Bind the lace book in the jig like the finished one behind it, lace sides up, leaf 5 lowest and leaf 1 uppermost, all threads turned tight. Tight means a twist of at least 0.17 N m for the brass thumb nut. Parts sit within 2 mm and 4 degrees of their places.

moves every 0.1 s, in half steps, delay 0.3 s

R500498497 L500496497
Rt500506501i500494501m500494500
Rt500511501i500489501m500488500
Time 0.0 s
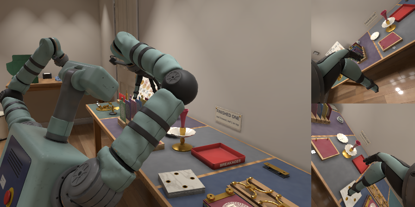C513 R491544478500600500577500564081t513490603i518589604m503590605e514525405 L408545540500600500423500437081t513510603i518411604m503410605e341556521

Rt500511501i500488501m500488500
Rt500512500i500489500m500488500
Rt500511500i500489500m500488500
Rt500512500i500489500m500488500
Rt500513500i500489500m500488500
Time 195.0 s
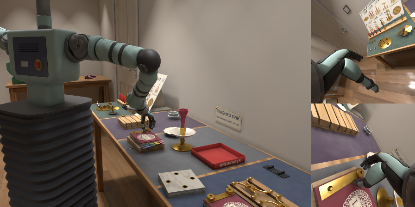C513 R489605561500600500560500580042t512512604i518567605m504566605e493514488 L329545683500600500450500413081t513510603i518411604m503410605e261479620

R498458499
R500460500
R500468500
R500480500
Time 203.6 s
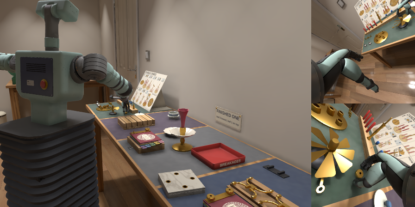C513 R445618691500600500523500597042t512512604i518567605m504566605e456558597 L329568683500600500451500413081t513510603i518411604m503410605e257519620

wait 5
Rt500506500i500495500m500496500
hold
Ri500495500
Rt500504500i500495500m500496500
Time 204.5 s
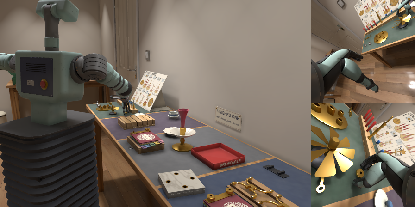C513 R446618691500600499523501597042t512512604i518567605m504566605e455558597 L329568683500600500451500413081t513510603i518411604m503410605e257519620

Rt500503500i500495500m500496500
Rt500503500i500495500
Rt500503500i500495500m500496500
Rt500503500i500495500m500496500
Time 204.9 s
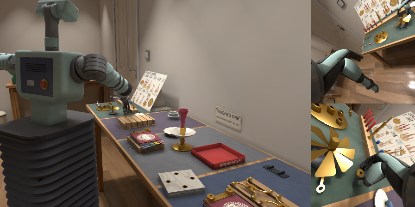C513 R446618691500600499523501597030t512518604i518560605m504561605e455558597 L329568683500600500451500413081t513510603i518411604m503410605e257519620

Rt500503500i500495500
Rt500501501i500499500m500496501
Rt500499500i500501500m500496501
Rm500496501
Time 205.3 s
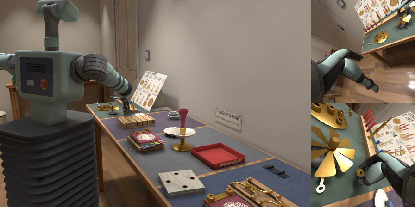C513 R445618691500600499523501597023t513520604i518555605m504557605e455558597 L329568683500600500451500413081t513510603i518411604m503410605e257519620

Rm500495500
Rm500494500
Rt501506499i500496499m500499499
Rt501509499i500495499m500500499
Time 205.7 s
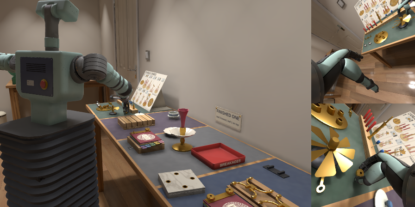C513 R446618691500600499523501597022t512519605i518555606m504553606e455558597 L329568683500600500451500413081t513510603i518411604m503410605e257519620

R501494496
R501488496t500508499i500496499m500497499
R500478497t500508498i499494498m500496498
R500464497t500509498i499493498m500495498
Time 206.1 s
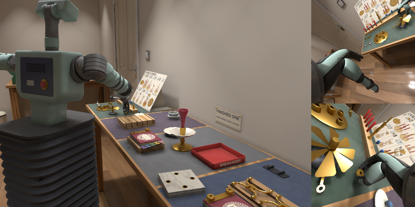C513 R445618691500600499523501597019t513521604i518554605m504552606e455558597 L329568683500600500451500413081t513510603i518411604m503410605e257519620

R498460496e514484499
R500466494e511484499
R501476496m500497499
hold
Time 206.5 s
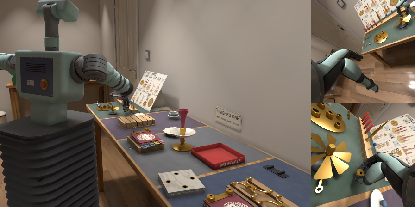C513 R445613691500600499523501597018t513522605i517553605m503552605e458557597 L329568683500600500451500413081t513510603i518411604m503410605e257519620

R501494498
hold
hold
R500490497 L501490496
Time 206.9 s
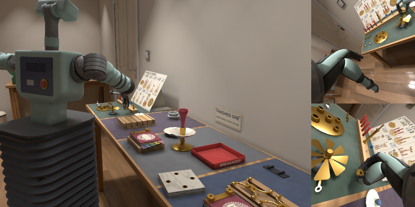C513 R445609690500600499523501597018t513521605i517553605m503552605e460555596 L329568683500600500451500413081t513510603i518411604m503410605e257518620

R500476497503500500500e486494495 L501478496e499492502
R501460496e473482492 L500464497e499474502
R500448494t499510498e466466494 L498450496501500498500e500454500
R500444494e469460496 L500442494e500448500
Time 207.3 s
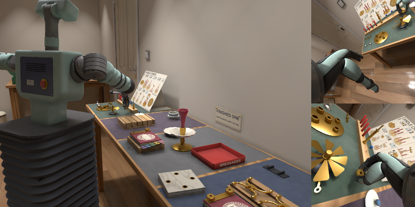C513 R446608691500600500523501597018t513521605i517553605m503552605e460555597 L329567683500600500451500413081t513510603i518411604m503410605e257518620

R500450494e472458499 L501446496e503448503
R500458497e473456500 L503456497e503446503
R501462498e475456502 L501460498e503448503
R501462496e476456500 L501462498e502452501
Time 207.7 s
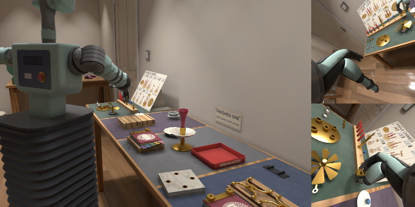C513 R445597691500600500523500597018t512522605i517553605m503552605e454549595 L329556683500600501451501413081t513510603i518411604m503410605e257511619

R500464494e472454502 L500462497e503450503
R501472496e468448504 L498470496e505444504
R498486496e475470507 L501484496499500502500e503466505
Re488492505 Le503492505
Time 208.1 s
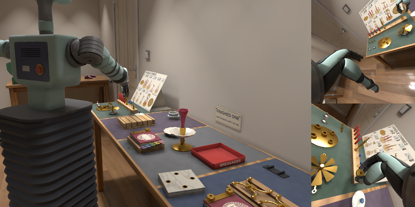C513 R446588691500600500523500597018t512522605i517553605m503552606e449539594 L329547683500600501451501413081t513510603i518411604m503410605e257500620

R503500497
R503494500500500500500
hold
hold
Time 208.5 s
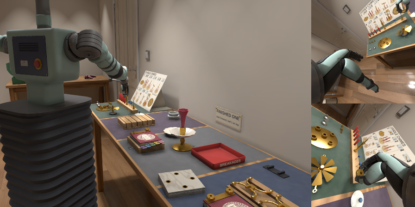C513 R445587690500600500523500597018t512522605i517553605m503552606e445533594 L329545683500600500451500413081t513510603i518411604m503410605e258492620

Re507494504
Re517484504
Re520478507
Re518474507
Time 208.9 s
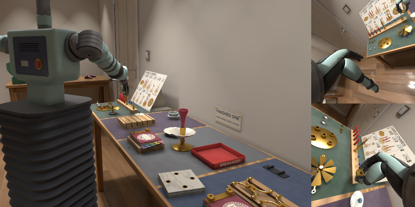C513 R445587691500600500523500597018t512522605i517553605m503552606e445533594 L329545683500600500451500413081t513510603i518411604m503410605e258493620

Re515472507
Rt501511497m501496498e513470509
Rt501512497i500493498e511470509
Rt502514496i500492497m501495498e506470511
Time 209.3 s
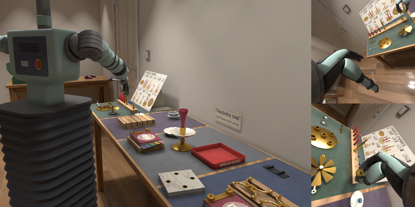C513 R446587691500600500523500597018t512522605i517553605m503552606e449529595 L329545683500600500451500413081t513510603i518411604m503410605e258493620

Re501468511
R500496494e498470511
Rt501511497i499493498m500495498e499480507 L500496497
Rt501509498i499495499m500496499
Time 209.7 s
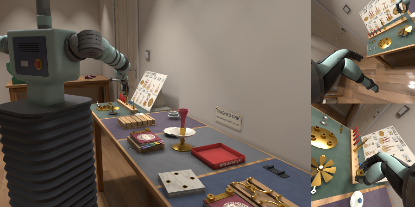C513 R445587691500600500523500597018t512522604i518553605m504552605e452523597 L329545683500600500451500413081t513510603i518411604m503410605e258493620

hold
hold
Rt500509498i500494498
R502494491500498500500
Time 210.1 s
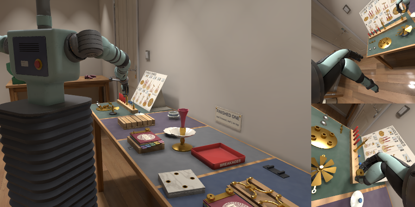C513 R445587691500600500523500597018t512522604i517554605m504552606e452518598 L329545683500600500451500413081t513510603i518411604m503410605e258493620

R508492475500494500500
R517490453500490500500
R528488426500484500500t501510497i500494498m500496498
R533486404500478500500t501512497i500493498m500495498
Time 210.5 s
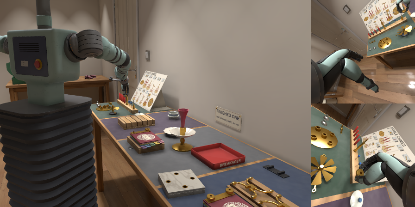C513 R446586690500600500522500598018t512522604i518553605m504552606e453518598 L329545683500600500451500413081t513510603i518411604m503410605e258493620

R534484394499472502500t501513497i499492498
R532486393499468502500e588470423
R530486393499462502500
R528488395497458500500t501513496
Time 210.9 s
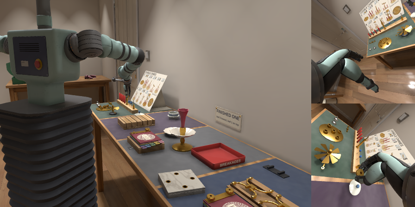C513 R452584673500600501508499600018t512522604i518553605m503552606e474513588 L330545683500600500451500413081t513510603i518411604m503410605e258493620

R527490393497454500500
R525492392499450502500
R524494391499446502500
R522494392497442500500
